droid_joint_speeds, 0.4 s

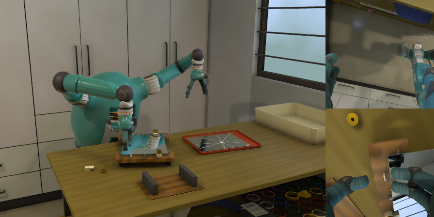R joints 140 68 -108 81 -65 82 75, 599 -252 88, 2 -1 -100, -79 62 -2, 31, tips 0 -24 130, 12 24 130, -12 24 130. L joints 127 137 -70 127 -61 109 -67, 270 450 170, -1 0 -100, 0 -100 0, 126, tips 0 75 145, 12 -74 147, -12 -74 147. Torso joints 340. Base. Camera 1829 -1001 640, -77 59 -26, 61 79 0

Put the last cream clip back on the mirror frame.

[0.06, 0.66, -0.08, 0.44, -0.14, 0.05, -0.60, 0.76, 0.000, 0.000, 0.000, 0.000, 0.000, 0.000, 0.000, 0.000, 0.000, 0.00, 0.00, 0.00, 0.00, 0.00, 0.00, 0.00, 0.00, 0.000, 0.000, 0.000, 0.000, 0.000, 0.000, 0.000, 0.000, 0.000, 0.001, 0.000, 0.000, 0.000]
